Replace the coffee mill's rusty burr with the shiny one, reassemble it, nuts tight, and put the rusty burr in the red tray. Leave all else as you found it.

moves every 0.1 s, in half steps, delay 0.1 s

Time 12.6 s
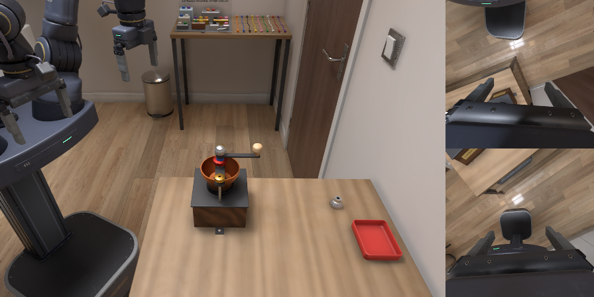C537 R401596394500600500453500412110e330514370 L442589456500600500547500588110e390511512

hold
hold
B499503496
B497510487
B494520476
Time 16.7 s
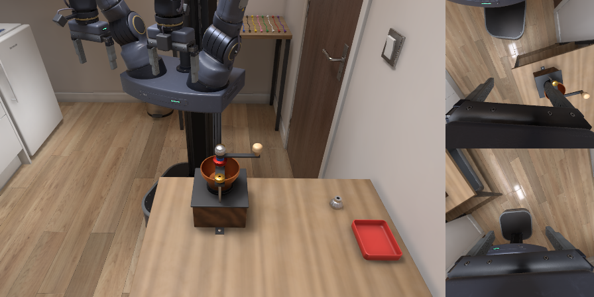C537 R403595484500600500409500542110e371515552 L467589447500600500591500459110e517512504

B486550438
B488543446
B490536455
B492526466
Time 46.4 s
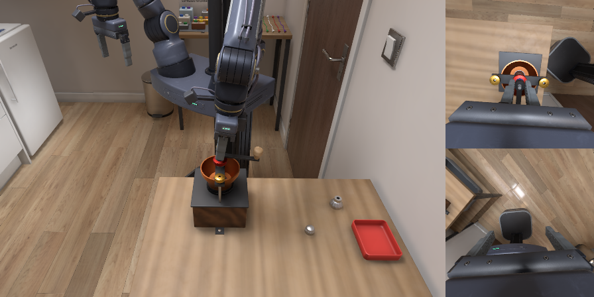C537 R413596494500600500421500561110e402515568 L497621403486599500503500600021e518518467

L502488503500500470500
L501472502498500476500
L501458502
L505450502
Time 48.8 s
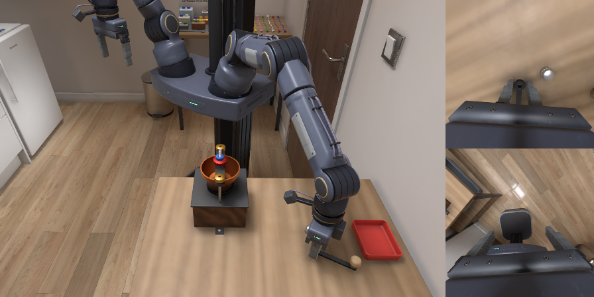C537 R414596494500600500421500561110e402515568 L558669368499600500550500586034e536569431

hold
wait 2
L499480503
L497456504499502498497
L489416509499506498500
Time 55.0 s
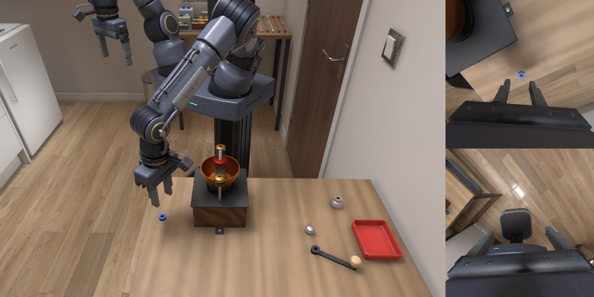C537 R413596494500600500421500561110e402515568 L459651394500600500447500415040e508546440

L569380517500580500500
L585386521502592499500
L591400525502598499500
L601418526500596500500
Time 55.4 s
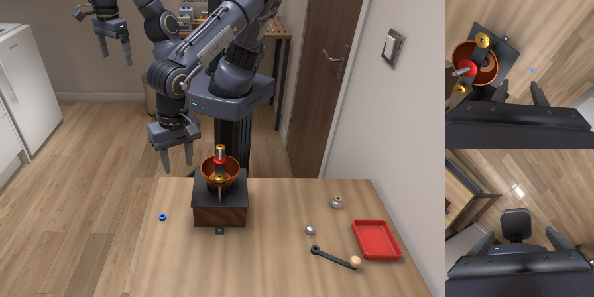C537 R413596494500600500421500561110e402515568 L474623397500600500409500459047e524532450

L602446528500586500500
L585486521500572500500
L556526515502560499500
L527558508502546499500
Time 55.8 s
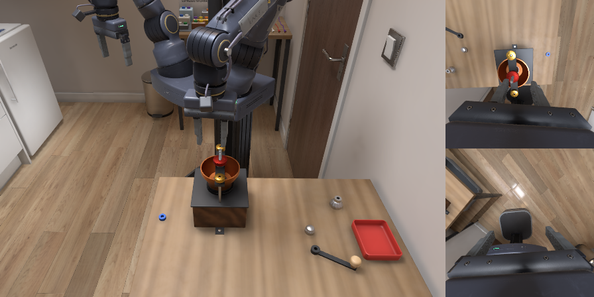C537 R414595494500600500421500561110e402515568 L494611402500600500402500520047e537525462

L509568504500532500500
L502556503500518500500
L499534503500508500478
L501514502
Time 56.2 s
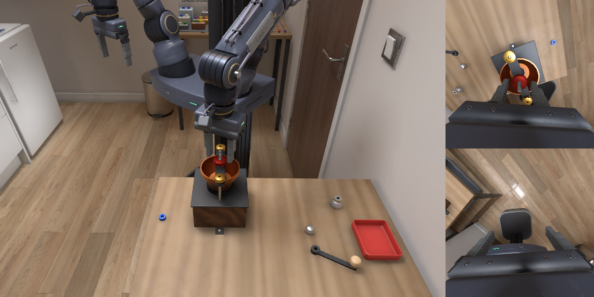C537 R413596493500600500421500561110e402515568 L498624403500600501410500544047e539528458

hold
hold
hold
hold
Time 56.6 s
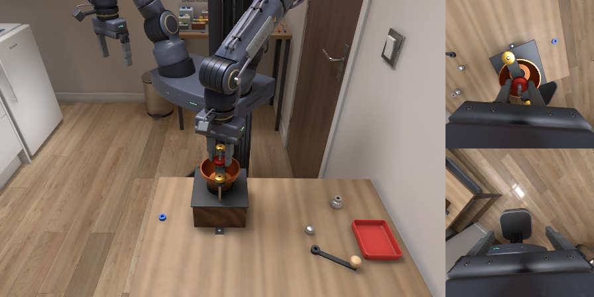C537 R413596494500600500421500561110e402515568 L498626403500600500411500545035e539529457

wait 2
L499496503500452500500
L499496503499404498500
L499496503499380498500
L501496502499380498500
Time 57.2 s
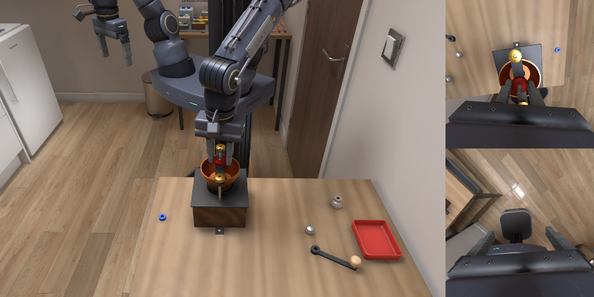C537 R414596494500600500421500561110e402515568 L498626403500600501403500524035e538528458

L501496502499378498500
L501496502499380498500
L501496502499380498500
L501496502500378500500
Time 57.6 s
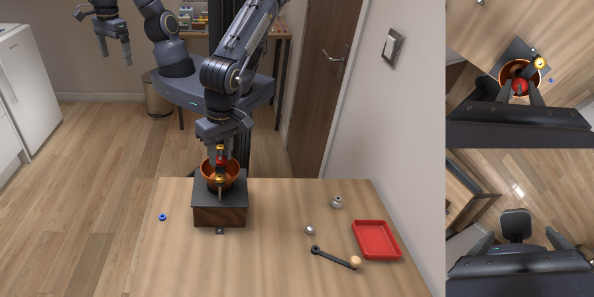C537 R413596494500600500421500561110e402515568 L498626403500600500418500442035e534526459

L501496502500378500500
L501496502500380500500
L501496502502382499500
L501496502502378499500
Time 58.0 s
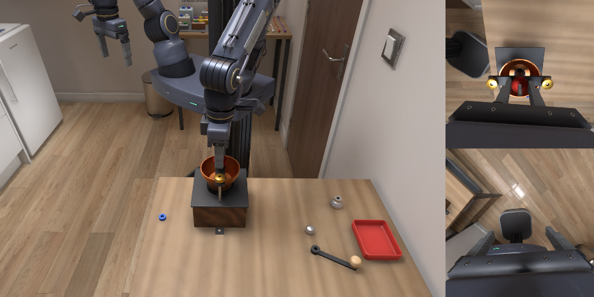C537 R413596494500600500421500561110e402515568 L498626403500600500491500400035e530524460

L499496503500378500500e487496501
L499496503500378500500
L499496503500378500500
L499496503500380500500
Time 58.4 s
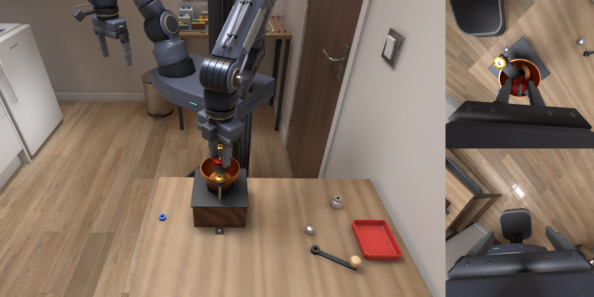C537 R414595494500600500421500561110e402515568 L498626403500600500578500437035e527523461

L499496503500380500500
L499496503500380500500
L499496503500378500500
L499496503500378500500
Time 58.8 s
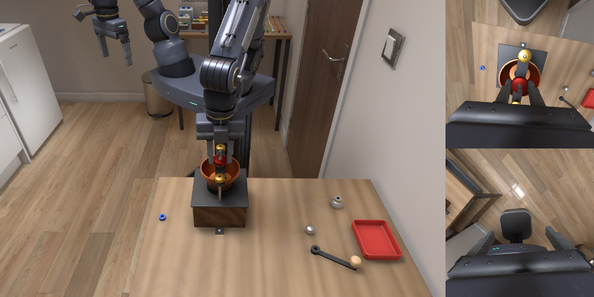C537 R414596494500600500421500561110e402515568 L498626403500600500598500517035e522521462

L499496503500380500500
L499496503500380500500
L499496503500382500500
L499496503500378500500
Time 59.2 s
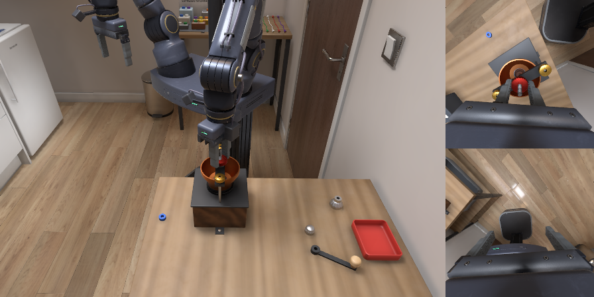C537 R414596494500600500421500561110e402515568 L498626403500600500551500586035e517521463

L499496503500380500500
L499496503500382500500
L499496503500380500500
L499496503500378500500
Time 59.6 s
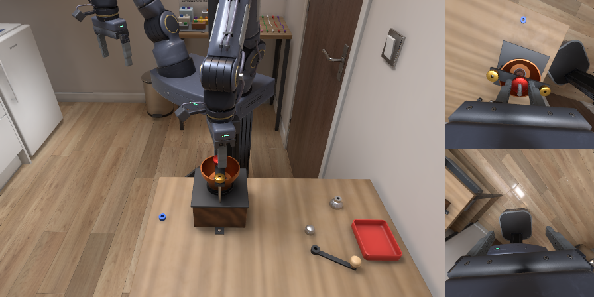C537 R413596494500600500421500561110e402515568 L498626403500600500468500595035e511520465

L499496503500378500500
L499498503500386500510
L501496502500428500500e462506505
hold
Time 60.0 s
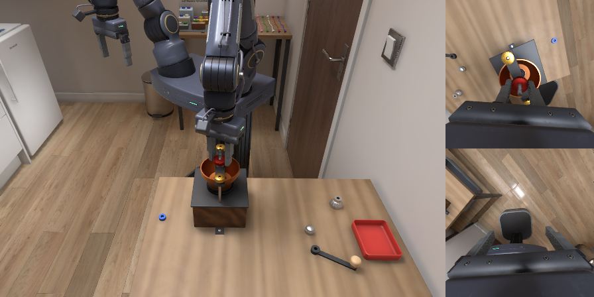C537 R413596494500600500421500561110e402515568 L498626403500600500408500538035e503520466

hold
L502500503500508500500
L502500503500548500500e497502499
L501500502500592500500
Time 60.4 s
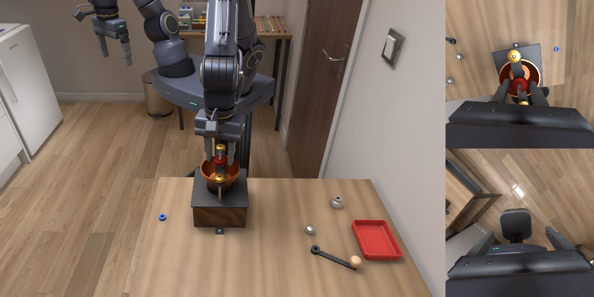C537 R413596494500600500421500561110e402515568 L498625403500600500404500528045e501521467

L499500503500618500500
L501498502500620500500e547496490
L501498502500620500500
L501496502500620500500
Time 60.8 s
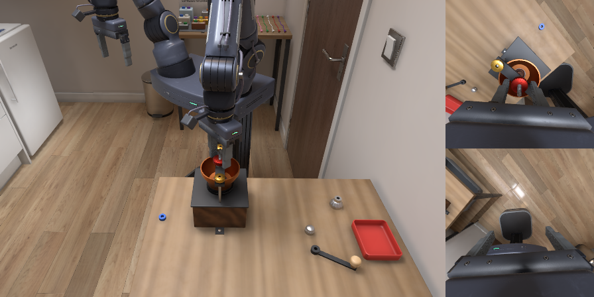C537 R413596494500600500421500561110e402515568 L497626403500600500448500585045e506520466

L501498502500620500500
L501498502500620500500
L501498502500622500500
L501498502500622500500
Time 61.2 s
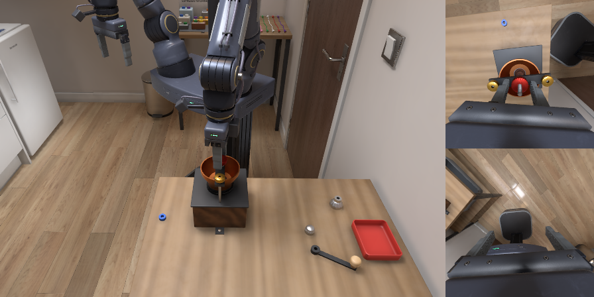C537 R413596494500600500421500561110e402515568 L498625403500600500520500598045e513520464

L502498503501622502500
L500500504501620502500
L499498503500620500500
L499498503500620500500
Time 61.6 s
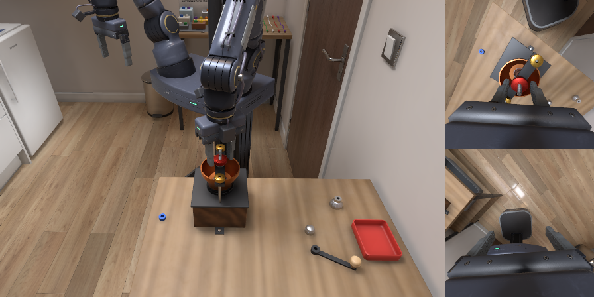C537 R413596494500600500421500561110e402515568 L498626403500600500593500538045e519521463

L501498502500622500500
L501498502500622500500
L501498502498622501500
L499498503500620500500
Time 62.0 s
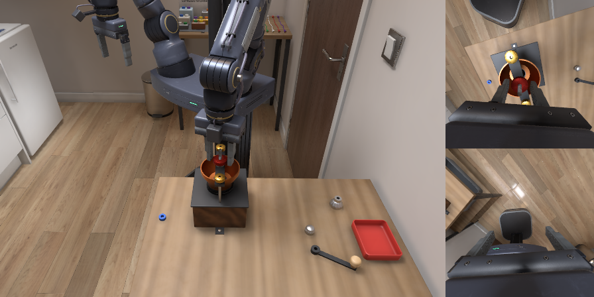C537 R413596494500600500421500561110e402515568 L498626403500600500589500454045e524522462

L499498503500622500500
L499498503500620500500
L501498502500620500500
L501500502500622500500
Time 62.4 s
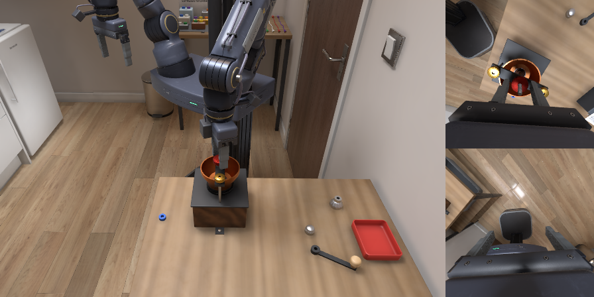C537 R413596494500600500421500561110e402515568 L498625403500600500524500403045e528523461

L501500502500622500500
L501498502500620500500
L499498503500622500500
L499498503500622500500
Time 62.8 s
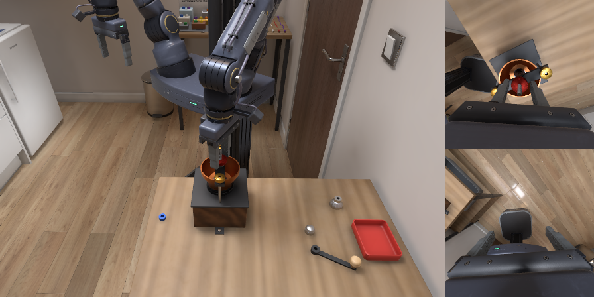C537 R413596494500600500421500561110e402515568 L498626403500600500441500419045e531525460

L499498503500620500500
L501498502500620500500
L501498502500620500500
L502498503500614500480
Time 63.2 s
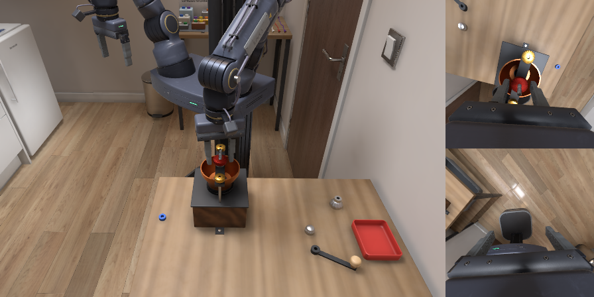C537 R413596494500600500421500561110e402515568 L498626403501600500402501481045e535526459

L499498503501572502500
hold
hold
L501498502498500501500
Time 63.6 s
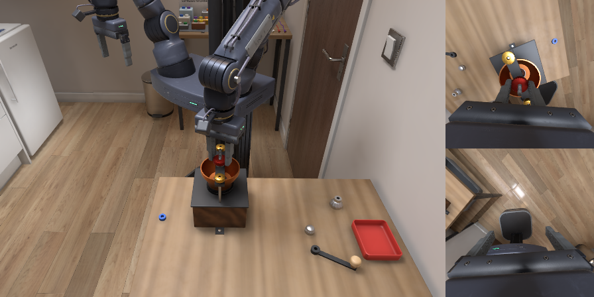C537 R413596494500600500421500561110e402515568 L498625403500600500411500545036e537528458

hold
hold
L499498503500500500500
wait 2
L499498503500452500500
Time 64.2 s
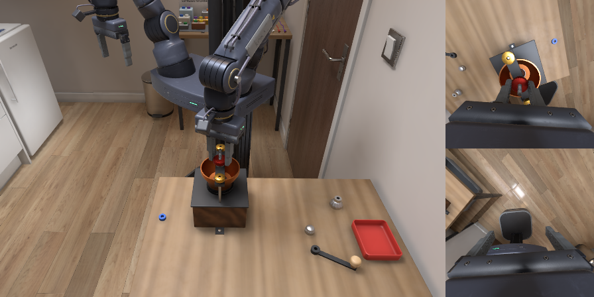C537 R413596494500600500421500561110e402515568 L498625403500600500411500545035e538527458

L501498502500404500500
L501498502500380500500
L499498503500378500500
L499498503500378500500
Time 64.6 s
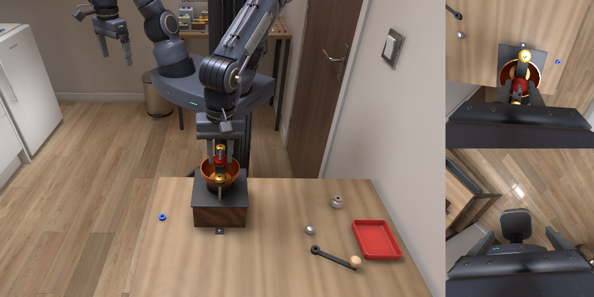C537 R413596494500600500421500561110e402515568 L498625403500600500402500482035e535526459

L499498503500380500500
L499498503500378500500
L499498503500380500500
L499498503500378500500
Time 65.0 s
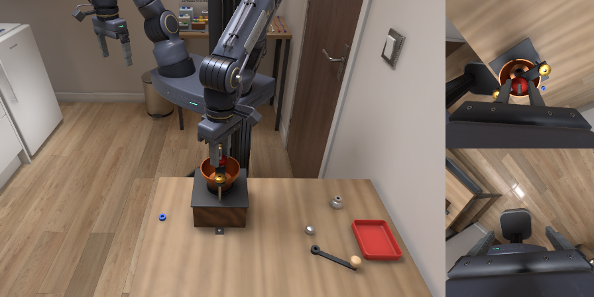C537 R413596494500600500421500561110e402515568 L498625403500600500450500414035e531524460

L499498503500380500500
L499498503500382500500
L499498503500380500500
L499498503500378500500
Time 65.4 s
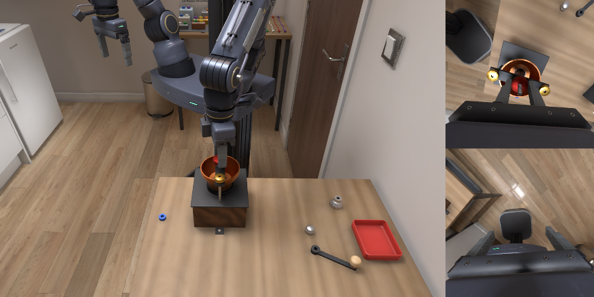C537 R413596494500600500421500561110e402515568 L498625403500600500532500405035e527523461

L499498503500378500500
L499498503500378500500
L499498503500378500500
L499498503500380500500e485498502
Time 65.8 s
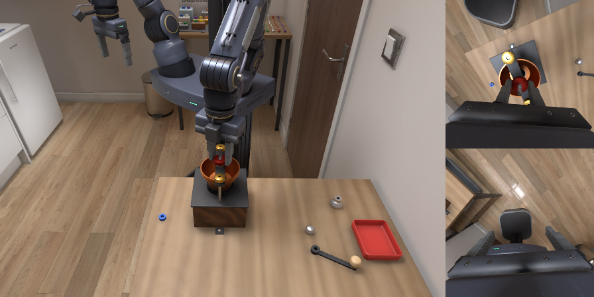C537 R413596494500600500421500561110e402515568 L498625403500600500589500454035e523522462

L499498503500380500500
L501498502500378500500
L501498502500378500500
L501498502500378500500
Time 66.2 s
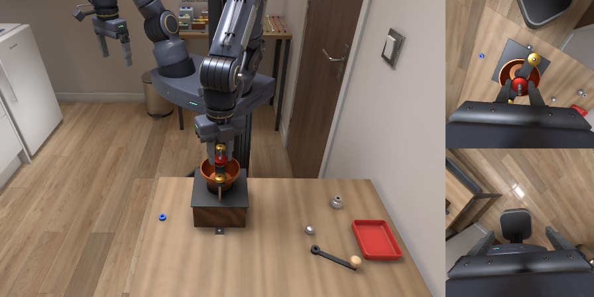C537 R413596494500600500421500561110e402515568 L498625403500600500588500548035e519521463

L501498502500380500500
L501498502500380500500
L501498502500380500500
L501498502500378500500
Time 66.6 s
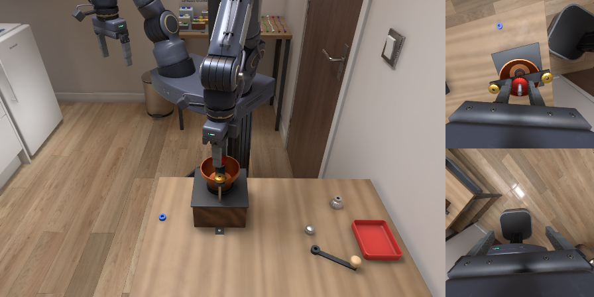C537 R413596494500600500421500561110e402515568 L498625403500600500521500598035e514520464

L501498502500378500500
L501498502500378500500
L499498503500380500500
L499498503500380500500
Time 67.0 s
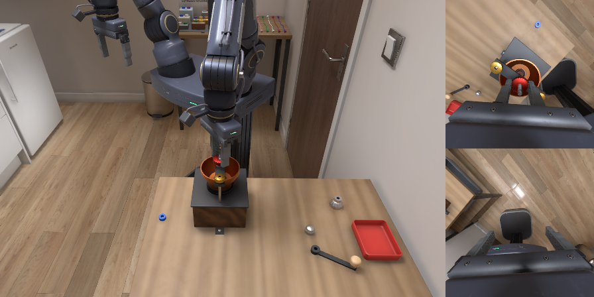C537 R413596494500600500421500561110e402515568 L498625403500600500448500585035e507520466

L499498503502388499510e444508506
L501498502500430500500
L501498502500472500500
hold
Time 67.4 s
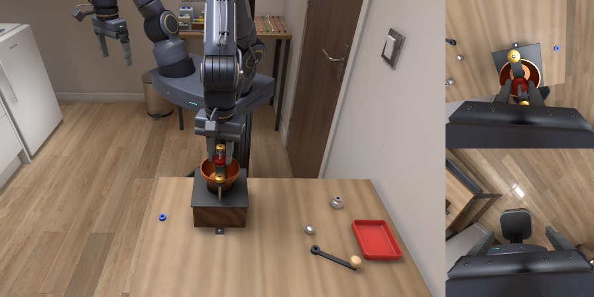C537 R413596494500600500421500561110e402515568 L498625403500600500404500527035e498521467

hold
hold
L501498502500508500500
L501500502500548500500
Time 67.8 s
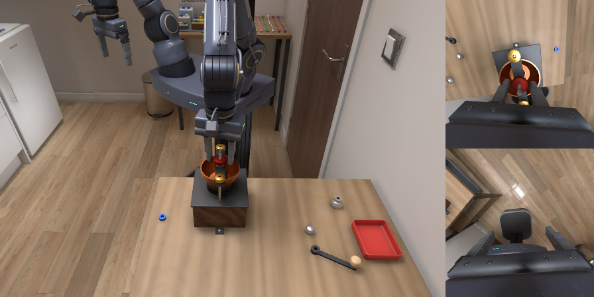C537 R413596494500600500421500561110e402515568 L498625403500600500404500527045e498521467

L501500502500592500500
L501498502500616500500
L502498503500622500500
L499498503500622500500
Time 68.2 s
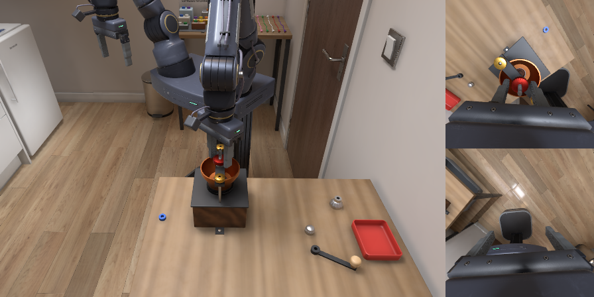C537 R413596494500600500421500561110e402515568 L498625403500600500439500580045e503520466

L499498503500620500500
L501498502500618500500
L502498503500620500500
L501498502501620502500
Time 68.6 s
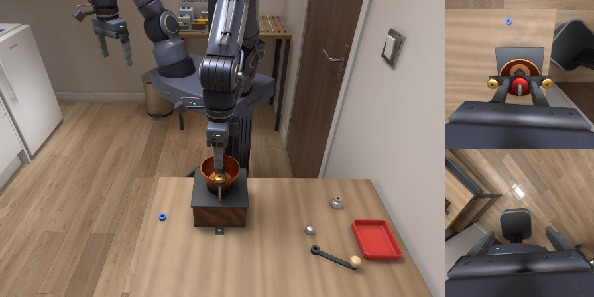C537 R413596494500600500421500561110e402515568 L498625403501600500521500598045e511520465

L499498503501620502500
L501498502500622500500
L499498503500622500500
L499498503500618500500
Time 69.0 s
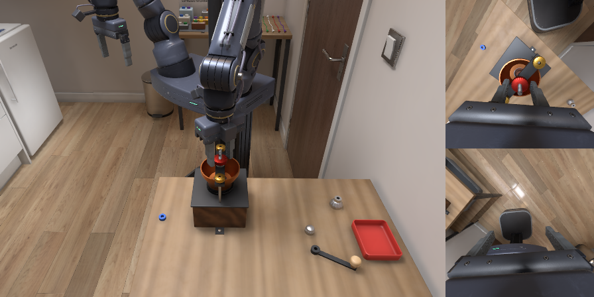C537 R413596494500600500421500561110e402515568 L498625403500600500588500548045e517520464

L501498502500622500500
L502498503500620500500
L501500502500622500500
L499500503500620500500
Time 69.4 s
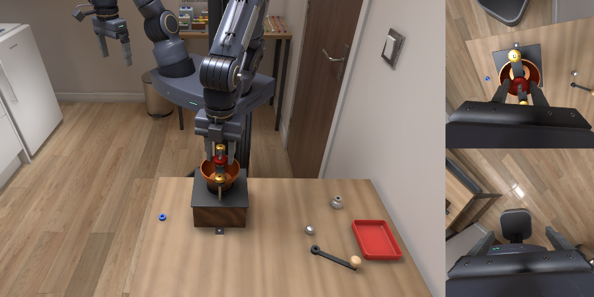C537 R413596494500600500421500561110e402515568 L498625403500600500597500474045e522521463

L499498503500622500500
L501498502500622500500
L501498502500622500500
L501498502500622500500
